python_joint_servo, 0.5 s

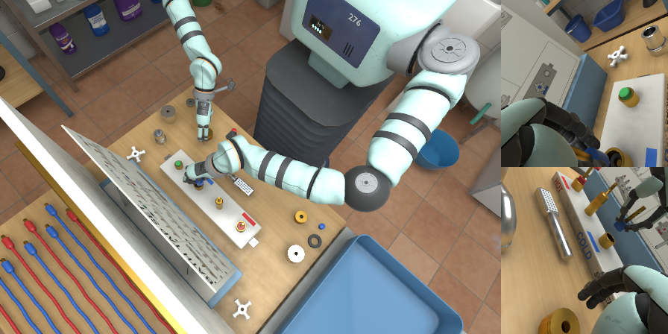R joints 46 63 -79 121 34 -50 70, 376 -154 43, 0 0 -100, 81 59 0, 57, tips 12 4 104, 20 74 105, 5 74 105. L joints 75 29 -86 85 61 -53 66, 513 -22 96, 0 1 -100, -79 61 1, 12, tips 14 -27 104, 20 -50 105, 5 -54 106. Torso joints 298. Base. Camera 653 234 881, -32 -22 -92, -71 70 9
right.servo_j([0.800, 1.092, -1.387, 2.108, 0.596, -0.870, 1.220])
right.gripper.move(0.057)
right.move_thumb(0.012, 0.004, 0.104)
right.move_index(0.020, 0.074, 0.105)
right.move_middle(0.005, 0.074, 0.105)
left.servo_j([1.310, 0.512, -1.494, 1.491, 1.067, -0.930, 1.144])
left.gripper.move(0.012)
left.move_thumb(0.014, -0.027, 0.104)
left.move_index(0.020, -0.050, 0.105)
left.move_middle(0.005, -0.054, 0.106)
torso.move(0.298)
base.move(0.000, 0.000, 0.000)

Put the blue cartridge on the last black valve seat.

right.servo_j([0.799, 1.093, -1.387, 2.108, 0.596, -0.869, 1.220])
right.move_thumb(0.012, 0.004, 0.105)
right.move_middle(0.006, 0.075, 0.105)
left.servo_j([1.293, 0.481, -1.497, 1.431, 1.057, -0.881, 1.094])
left.gripper.move(0.001)
left.move_thumb(0.012, -0.041, 0.100)
left.move_index(0.019, -0.046, 0.104)
left.move_middle(0.005, -0.044, 0.101)
